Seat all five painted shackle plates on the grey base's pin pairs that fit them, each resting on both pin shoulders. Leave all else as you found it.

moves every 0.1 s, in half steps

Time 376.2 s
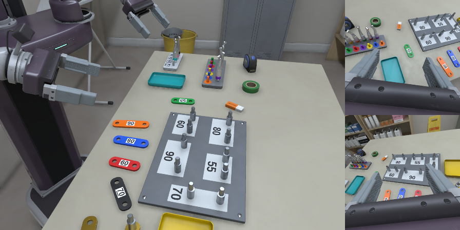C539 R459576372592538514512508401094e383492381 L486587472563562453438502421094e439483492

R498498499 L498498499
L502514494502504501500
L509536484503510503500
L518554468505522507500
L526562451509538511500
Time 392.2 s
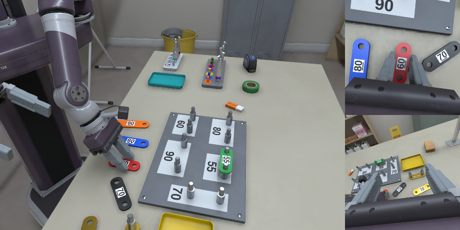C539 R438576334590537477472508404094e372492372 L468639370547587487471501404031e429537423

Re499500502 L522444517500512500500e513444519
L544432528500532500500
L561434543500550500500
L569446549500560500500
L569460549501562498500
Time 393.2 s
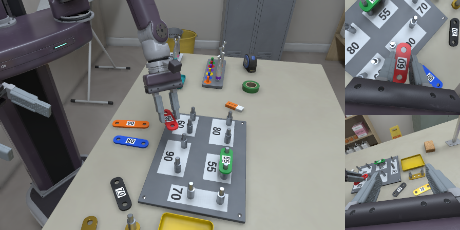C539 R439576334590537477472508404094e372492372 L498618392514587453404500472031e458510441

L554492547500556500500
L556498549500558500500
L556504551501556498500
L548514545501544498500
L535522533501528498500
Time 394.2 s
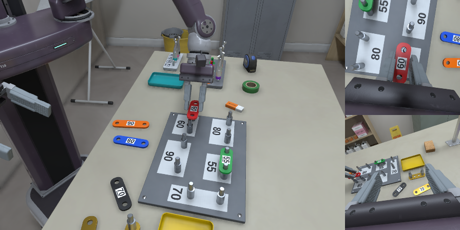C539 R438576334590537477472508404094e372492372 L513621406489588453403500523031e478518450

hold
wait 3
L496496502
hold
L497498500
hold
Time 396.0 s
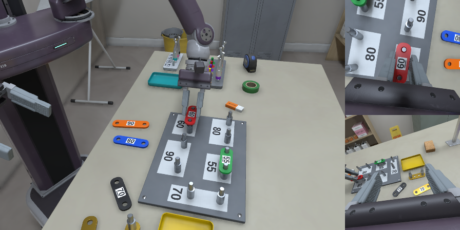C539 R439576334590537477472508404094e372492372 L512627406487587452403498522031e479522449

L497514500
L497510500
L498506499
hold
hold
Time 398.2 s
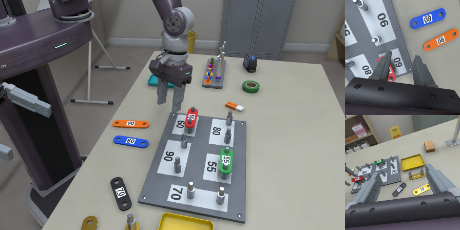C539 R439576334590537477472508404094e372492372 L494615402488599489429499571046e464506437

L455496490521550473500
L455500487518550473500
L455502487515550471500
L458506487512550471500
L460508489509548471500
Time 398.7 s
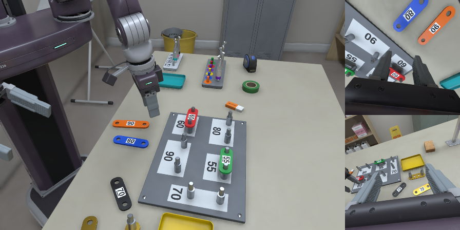C539 R438576334590537477472508404094e372492372 L483615399514599505469500595046e450502429

L462510488505544473500
L465514485503540476500
L466518487501538474500
L466524487500536476500
L465536485497536476500
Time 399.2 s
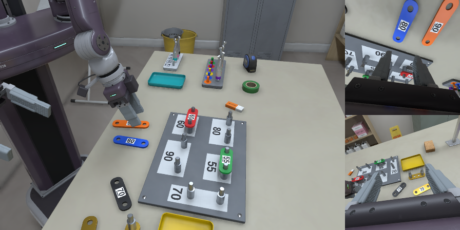C539 R438576334590537477472508404094e372492372 L474620395538593498507500600046e437507428

L465550485496534478500
L474554490496522486500
L484550497497510495500
L494530500
L499510502
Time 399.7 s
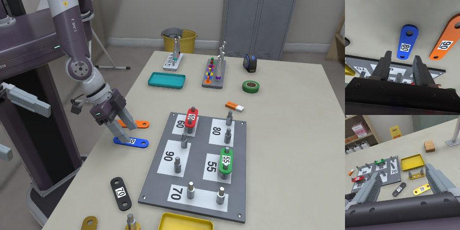C539 R438576334590537477472508404094e372492372 L468633392547588488524500597046e431521429

L500500503500500500500
hold
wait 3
L502498501
hold
hold
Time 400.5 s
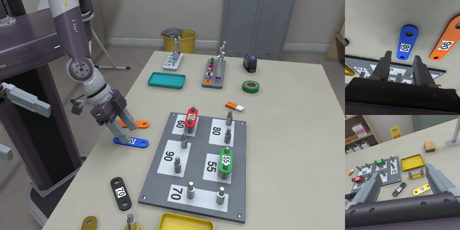C539 R438576334590537477472508404094e372492372 L468633392547588488524500597046e431521429

hold
L506510502
L511520502
L507522501
L502520501
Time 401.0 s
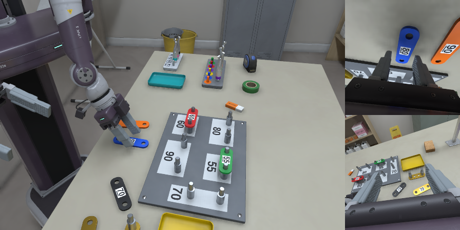C539 R438576334590537477472508404094e372492372 L470637392547588489524500597046e432524428

L500516503
L500510503
hold
hold
L499498502
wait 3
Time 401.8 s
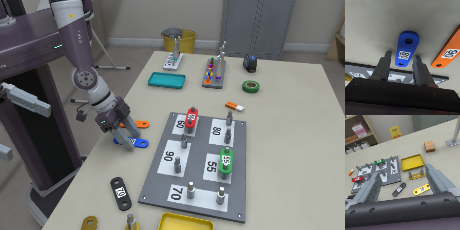C539 R438576334590537477472508404094e372492372 L470639392547588488524500597046e432527428

L499498502500500500460
L499498502500500500460
L500498503500500500461
hold
hold
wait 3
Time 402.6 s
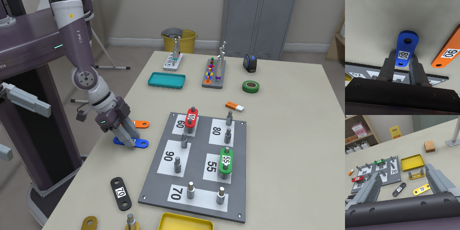C539 R438576334590537477472508404094e372492372 L470639392547588489524500597031e432527428

L504470501498502499500
L514440502498506499500
L540420503500518500500
L565414504500534500500
L585426505500548500500
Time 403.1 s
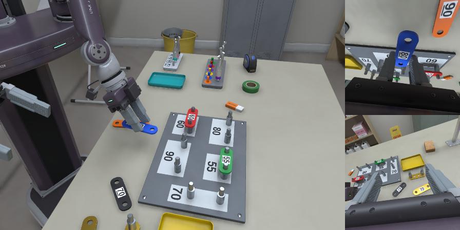C539 R438576334590537477472508404094e372492372 L480622392543588479542501591031e436514435

L597442505500558497500
L597456505500560497500
L593466506500562497500
L591474505500562497500
L590480507500562497500e578514517
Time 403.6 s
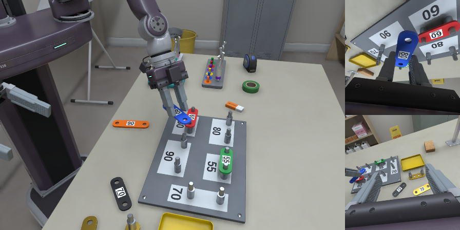C539 R438576334590537477472508404094e372492372 L505613393525588459585501552031e454508443

L588488508500560497500e578530517
L589492511500560497500
L590498509498562499500
L590506509498562499500
L584516510498554499500
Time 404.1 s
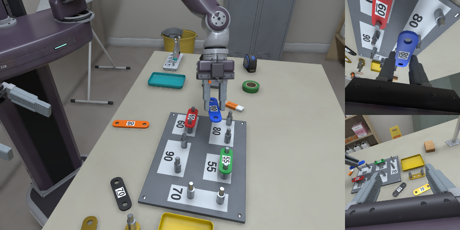C539 R439576334590537477472508404094e372492372 L530614395497588452600501497031e477521446

L574524509498546496500
L550532506498530496500
L530532502498514499500
L511518499
hold
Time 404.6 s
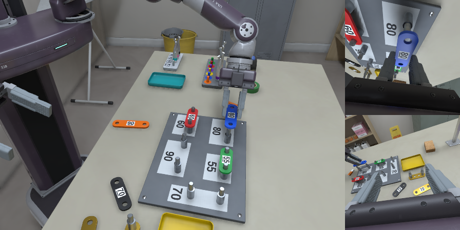C539 R439576334590537477472508404094e372492372 L541621397488587453597501477031e488542446

L497496497
hold
hold
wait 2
L496496499
hold
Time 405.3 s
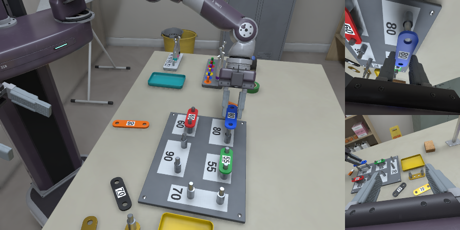C539 R439576334590537477472508404094e372492372 L540621397489587453598501478031e488542446

L494496500
L496496502
hold
hold
L497508503501500498500
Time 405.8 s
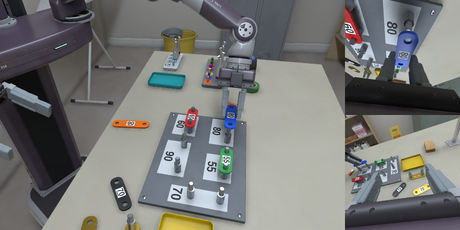C539 R439576334590537477472508404094e372492372 L540621396489587453598500478031e488541446

L497518503
L496518502
L496512502
L499510502
L497512500
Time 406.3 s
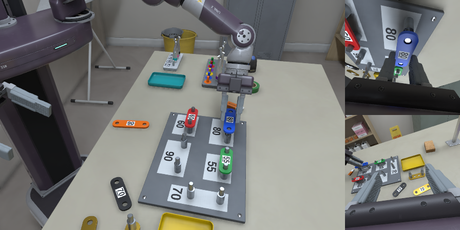C539 R439576334590537477472508404094e372492372 L540626397489588453598500478031e488544446

L497516500500500500500
L497514500
L497510500
L497504500
L497500500
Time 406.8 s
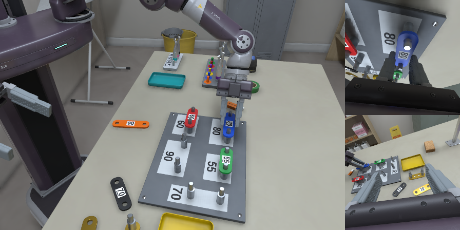C539 R439576334590537477472508404094e372492372 L540629397489588454598500478031e488548446

hold
hold
L497498500500500500515
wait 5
L497498500
L496494502
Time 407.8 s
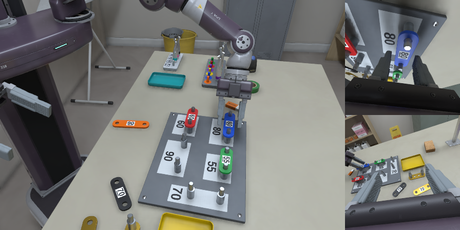C539 R439576334590537477472508404094e372492372 L540629397489588454598500478046e488548446

L487474502501502498500
L478450504501506496500
L454440507499514489500
L429444512500524479500
L406454516504534471500
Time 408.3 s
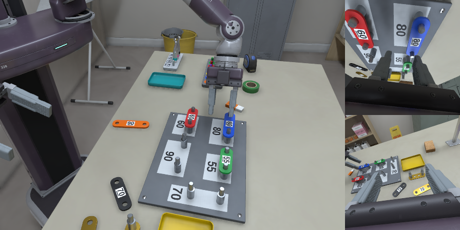C539 R439576334590537477472508404094e372492372 L531619398493589454595491469046e482529447

L394466522510542467500
L392480523516546463500e414426502
L397488524520548465500e414440502
L402496524523548464500
L409502522525546466500
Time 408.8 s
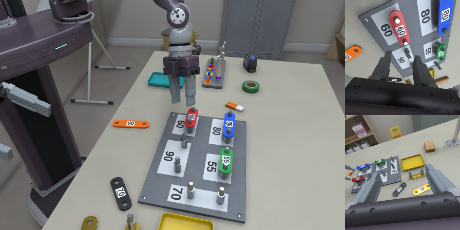C539 R438576334590537477472508404094e372492372 L504614404507594467567471432046e459509448

L422506520526540470500
L439506516524534476500
L458504509516524482500
L473504506509516489500
L480504504508512494500
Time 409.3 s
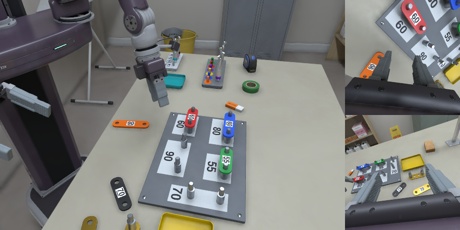C539 R438576334590537477472508404094e372492372 L490615407520596479539473412046e454499441

L479506506509512492500
L472508508512514489500
L465510509514518483500
L451516513520528477500
L439526518526538473500
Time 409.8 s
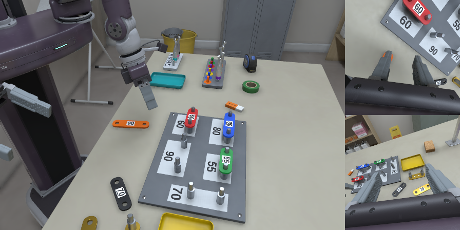C539 R439576334590537477472508404094e372492372 L481618409530595487520481404046e454495428

L433542519531540471500
L433554516529538472500
L451558513520526483500
L475552507508510491500
L490532505501502498500
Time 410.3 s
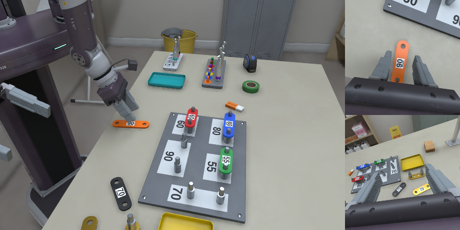C539 R438576334590537477472508404094e372492372 L468631412545589496492500400046e442511410

L496510505
hold
hold
L499498502500500500500
hold
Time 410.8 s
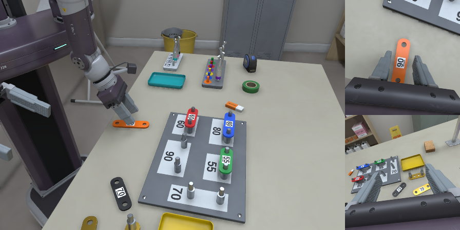C539 R438576334590537477472508404094e372492372 L467633413545589496492500400046e442512410

L499504502
L497514500
L494522500
L496524502498502499500
L499518502
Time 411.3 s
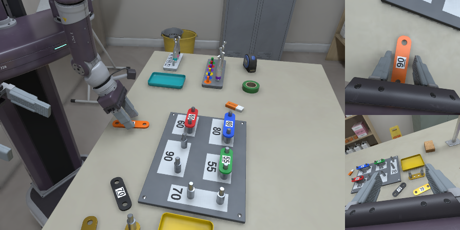C539 R438576334590537477472508404094e372492372 L467637412545589496491500400046e442517408

L499512502500500500500
L500506503
hold
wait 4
L500500503
hold
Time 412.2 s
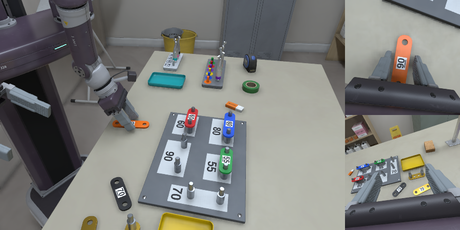C539 R438576334590537477472508404094e372492372 L467639412545589496491500400046e442519407

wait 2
L500498503500500500460
L500498503500500500460
L499500502500500500460
L499500502500500500490
L499500502500500500490
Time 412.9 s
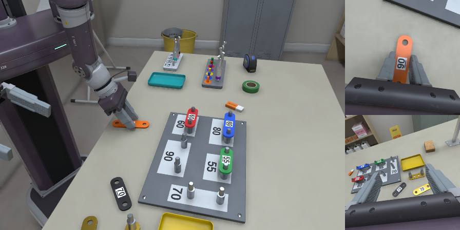C539 R438576334590537477472508404094e372492372 L467639413545589496491500400032e442519407

L500500503500500500490
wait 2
L507474495500504500500
L516448485500512500500
L529436470500530500500
L541440456498548499500
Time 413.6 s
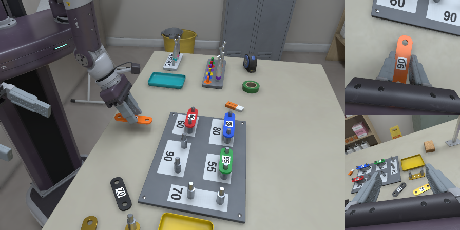C539 R438576334590537477472508404094e372492372 L471629408544589489475501403032e444510412

L548452451498558499500
L546464453500558500500
L536474462500546500500
L525480471498534499500
L517484480498522499500
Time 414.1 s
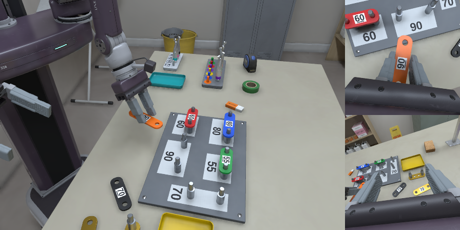C539 R439576334590537477472508404094e372492372 L481622397536589472437501422032e453502422

L509490489499516502500
L508494491499514502500
L507494492497514500500
L507494492497514500500
L505492494497514503500
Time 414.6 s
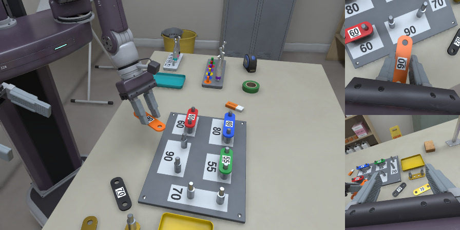C539 R438576334590537477472508404094e372492372 L484621394532589468428501431032e449504431

L507492492499516502500
L509492489499518502500
L511494488500520500500
Re501500498 L512492486500520500500e487536531
Re503500497 L514492483498522499500e504522511
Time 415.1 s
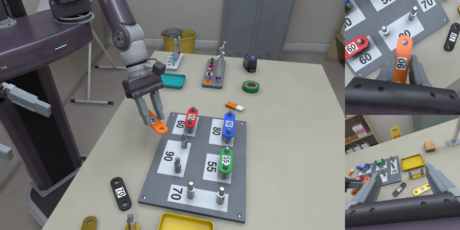C539 R438576334590537477472508404094e372492372 L487619390525589463417500445032e441516446

L516492479497526500500
L524490473498536499500e524520494
L529490467498548499500
L534492461500554500500e551522475
L538492459498558499500e561518466
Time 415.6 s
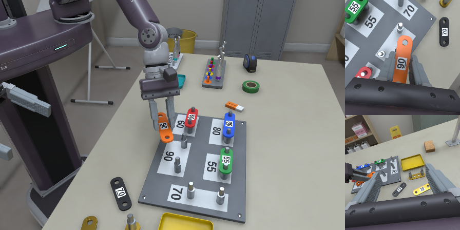C539 R438576334590537477472508404094e372492372 L494618381508590456402500482032e449522444

Re503500497 L541498456498560499500e564534466
L540504458498558499500
L533512465498544499500
R499496502500500500500 L525518477498526499500
L512514489498512499500
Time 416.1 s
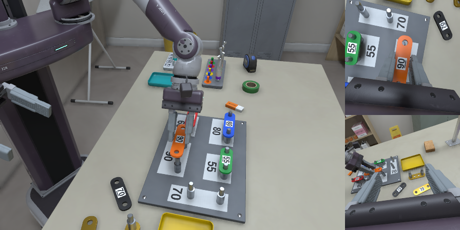C539 R439576334590537477472508404094e372492372 L503621372490589456402499522032e463533435

hold
R497498503
L499498502
hold
L502506501499500502500
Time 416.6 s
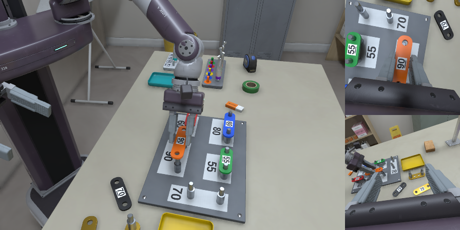C539 R438576334590537477472508404094e372492372 L504622372490589456402500522032e464534435

L502516501
L502518501497498500500
L500512503497498500500
L500510503
L500514500
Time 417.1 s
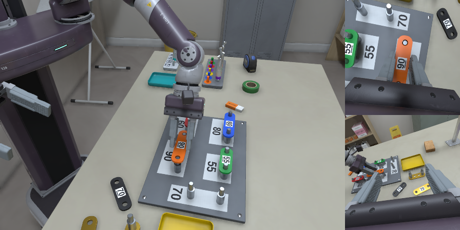C539 R438576334590537477472508404094e372492372 L504626372489588454402499522032e465537435

L500516500
L500514500
L500510500
L500506500
hold
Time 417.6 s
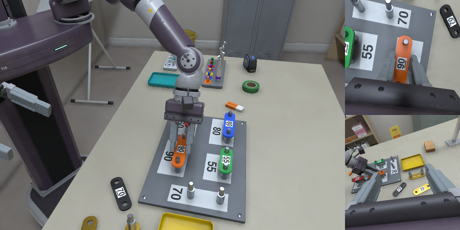C539 R438576334590537477472508404094e372492372 L504629372489588455402499522032e465540434

hold
L500502500500500500515
hold
hold
hold
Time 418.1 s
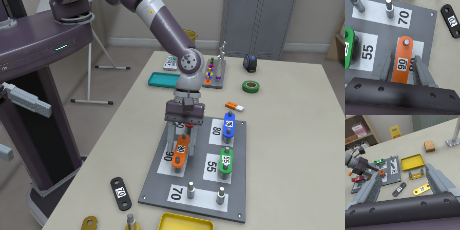C539 R439576334590537477472508404094e372492372 L504630371489588455402499522047e466540434

hold
hold
hold
hold
L494470498500498500494
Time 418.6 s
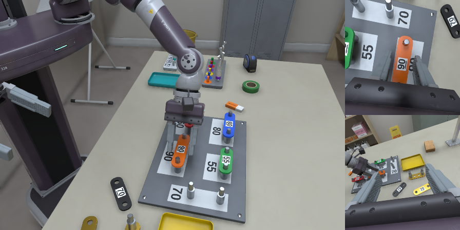C539 R439576334590537477472508404094e372492372 L504630372489588455402499522046e466540434

L482440490499494502500
L457426476497482503500
L432430459497468503500
L415450445495458503500
L406474437493452505500
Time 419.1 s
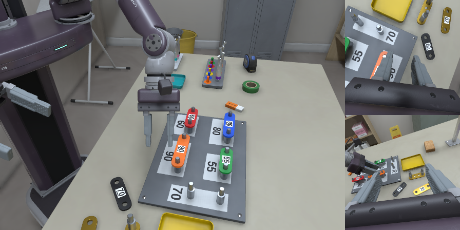C539 R438576334590537477472508404094e372492372 L489614361501587450400498495041e454525434

L407500440493450505500
L411522444493452505500
L421550450493460502500
L433572461494468500500
L459572477496480502500
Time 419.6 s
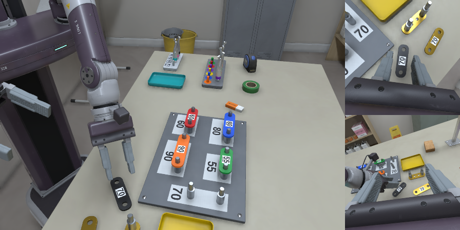C539 R438576334590537477472508404094e372492372 L468626348518584449409495459041e440524421

L481558491
L493532499
hold
hold
hold
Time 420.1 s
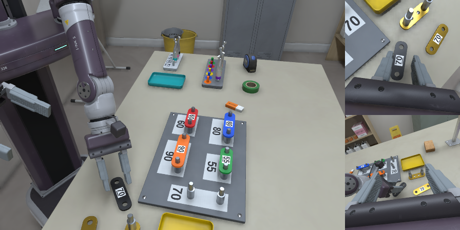C539 R438576334590537477472508404094e372492372 L467632347518584448410494458041e438531419

L506512500
L508524497
L506526500
L502522501
L500516503
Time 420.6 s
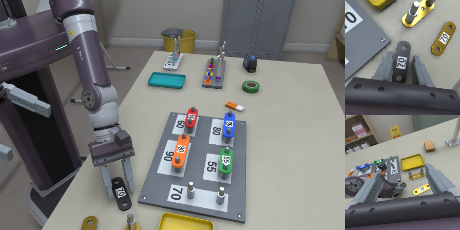C539 R438576334590537477472508404094e372492372 L468638346518584449410494458041e439537419

L500510503
hold
hold
hold
L499498502500500500460
hold
